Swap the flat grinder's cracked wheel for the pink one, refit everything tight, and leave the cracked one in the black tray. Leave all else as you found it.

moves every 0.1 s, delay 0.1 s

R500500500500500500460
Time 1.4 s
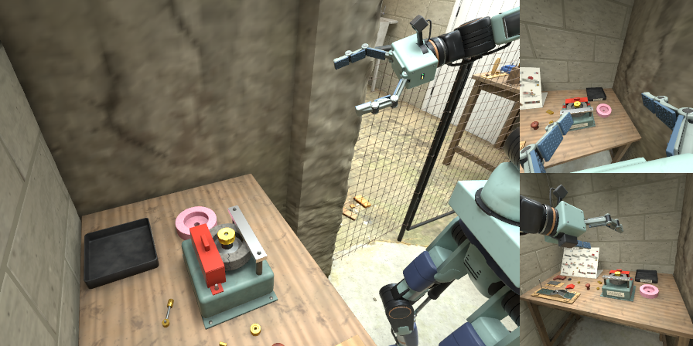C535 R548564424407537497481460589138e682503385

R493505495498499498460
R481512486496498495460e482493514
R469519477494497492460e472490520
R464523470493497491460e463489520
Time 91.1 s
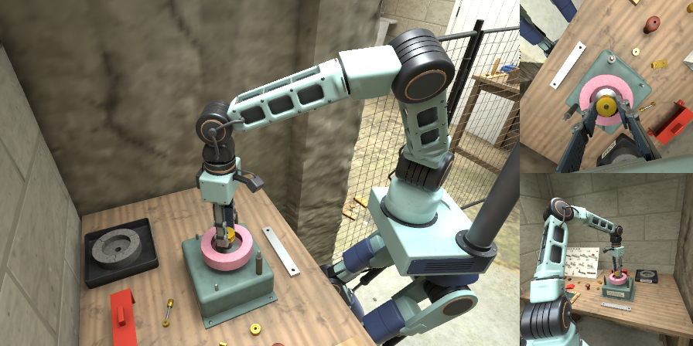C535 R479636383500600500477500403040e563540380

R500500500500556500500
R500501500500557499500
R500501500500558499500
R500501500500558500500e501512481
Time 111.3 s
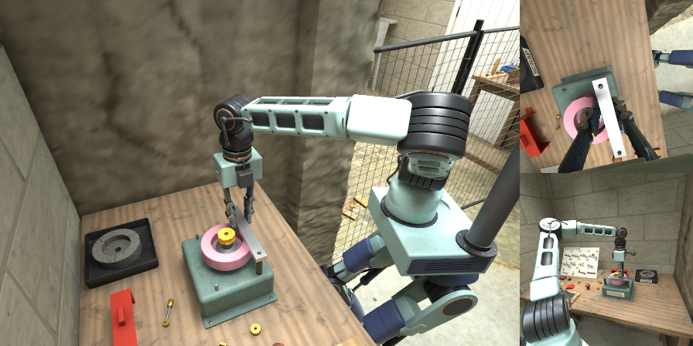C535 R487638396500600500591500541027e565555356

hold
hold
hold
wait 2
R500500500499500500523
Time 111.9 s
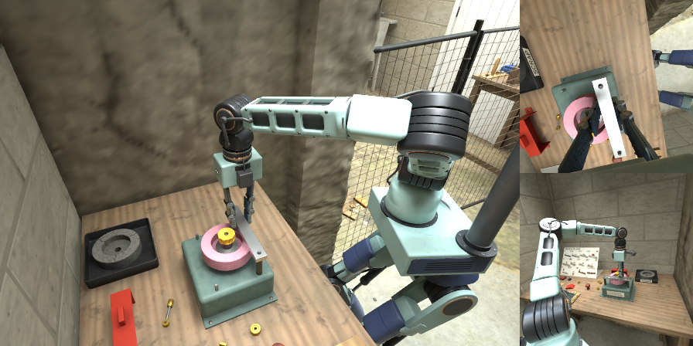C535 R487638396500600500591500541027e565555356

R500500500499501500500
R500499500
R500498500
R499495500
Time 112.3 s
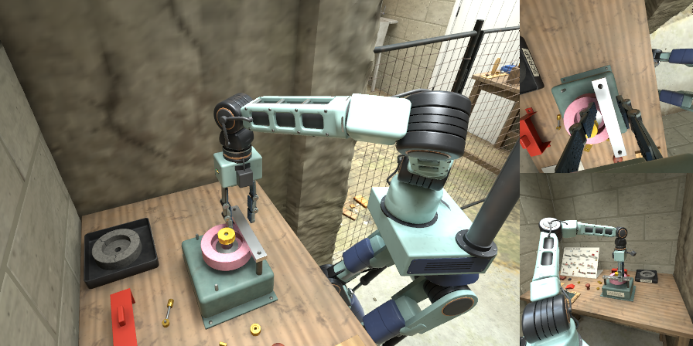C535 R487637396500600499592500540050e565555357

R499483500
R496472497500497501500
R484473486498487506500
R470482473497477511500
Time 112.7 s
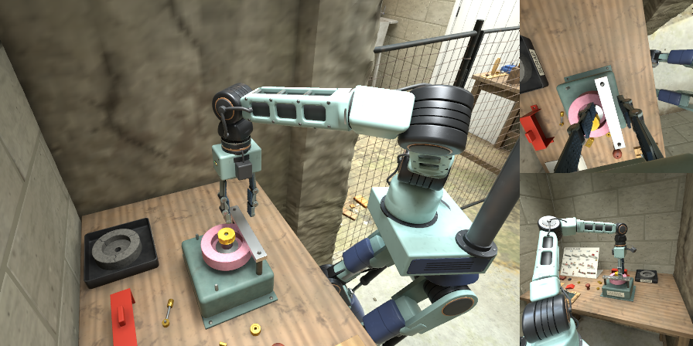C535 R485629395498600499590502544050e567552359

R461494466497472514500
R458501463498469516500
R456505463500468518500
R456505463501468519500
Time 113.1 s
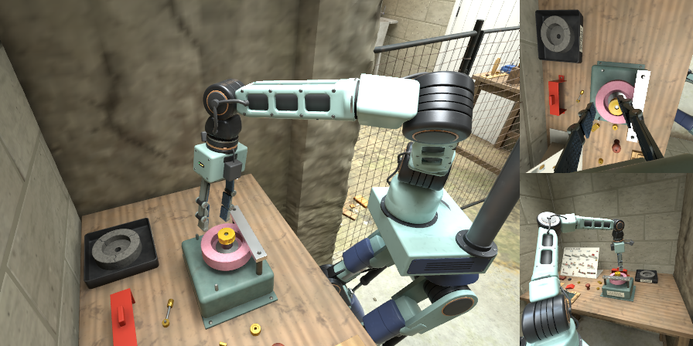C535 R471627383483598492566518573050e567550361

R456505463502469519500
R457504463504470520500
R457504462506471522500
R457505462507471522500e490510497
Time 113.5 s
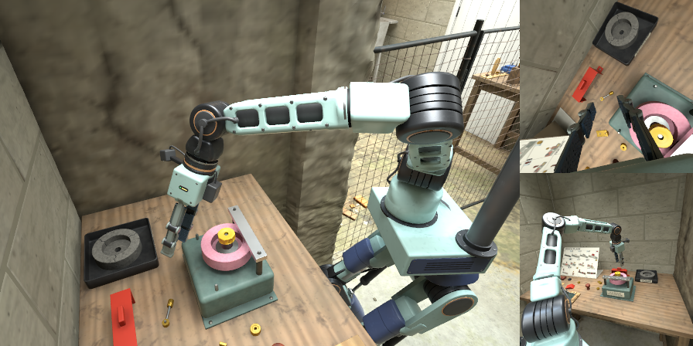C535 R452629367463591483520525595050e563551362

R456508463509472523500
R458513465509475522500
R466526471508480519500
R475538480507486514500
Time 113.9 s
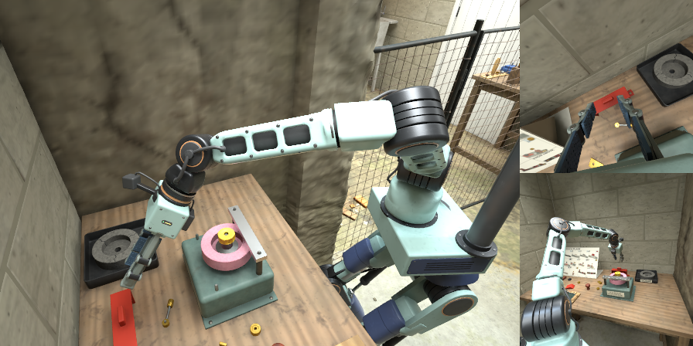C535 R433632351445580475473511596050e558556361

R486540489504492509500
R495533496
R500518501
hold
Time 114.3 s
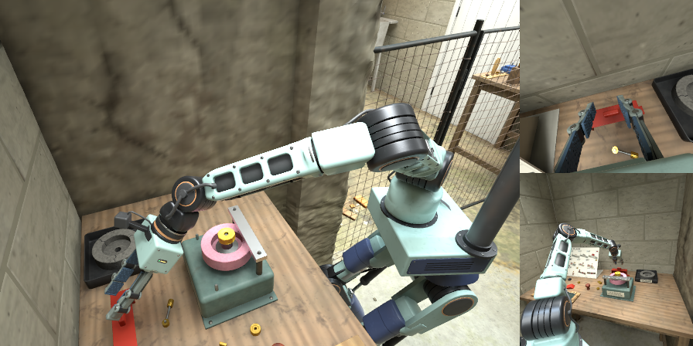C535 R426647345438574472459500591050e552563360

hold
hold
hold
R500512501500500500508
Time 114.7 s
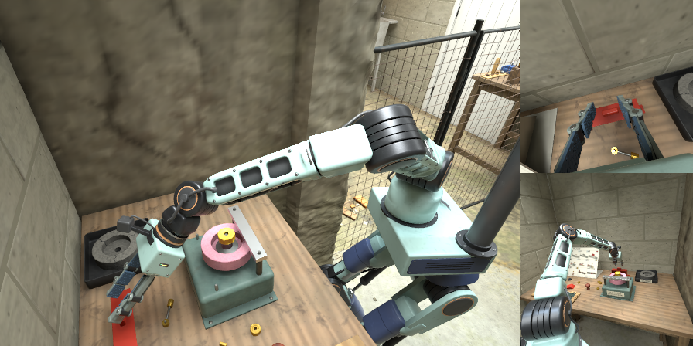C535 R426648345438573472460501591050e551563360

R499523501
R499524501
R500516500
R500508501501500500500
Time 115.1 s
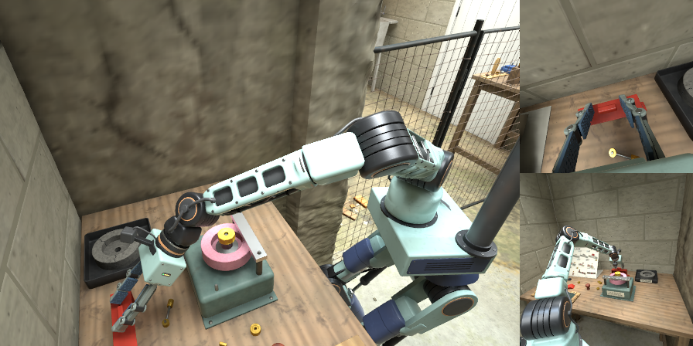C535 R426656346438573472460500591058e549566360

R500503500
R500500499500500500500
hold
R500500500500500500469
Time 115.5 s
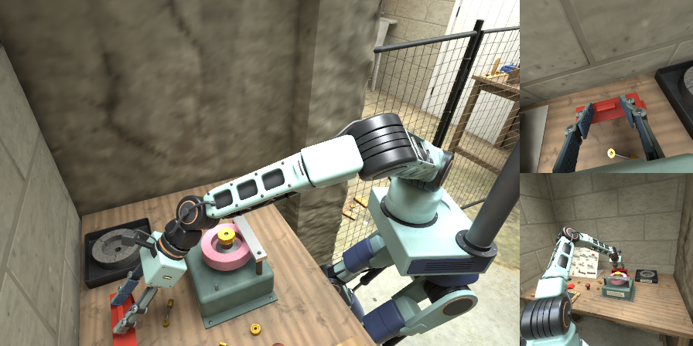C535 R426658346438573473460500591058e548567360

hold
hold
hold
hold
